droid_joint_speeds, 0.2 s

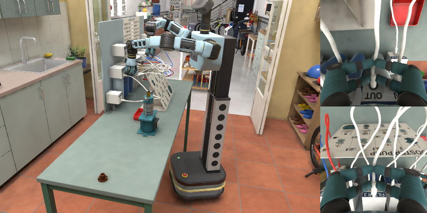R joints 124 46 -110 116 113 -85 -6, 402 -148 332, 0 0 -100, 33 95 0, 0, tips 19 -6 108, 19 6 107, -19 11 107, -19 -11 107. L joints 102 4 -111 62 108 -75 -57, 556 0 232, 7 -2 -100, 36 93 0, 0, tips 19 8 107, 19 -6 107, -19 -11 107, -19 11 107. Torso joints 789. Base. Camera 593 1660 722, -14 -91 -40, -99 14 3

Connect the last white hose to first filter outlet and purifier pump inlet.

[0.02, 0.01, 0.01, 0.04, 0.01, 0.00, 0.03, 1.00, 0.000, 0.000, 0.000, 0.000, 0.000, 0.000, 0.000, 0.000, 0.000, 0.000, 0.000, 0.000, 0.03, 0.06, 0.00, 0.12, -0.02, 0.02, 0.05, 0.86, 0.000, 0.081, 0.035, 0.000, -0.106, 0.050, 0.000, -0.091, 0.050, 0.000, 0.096, 0.050, 0.000, 0.000, 0.000, 0.00]
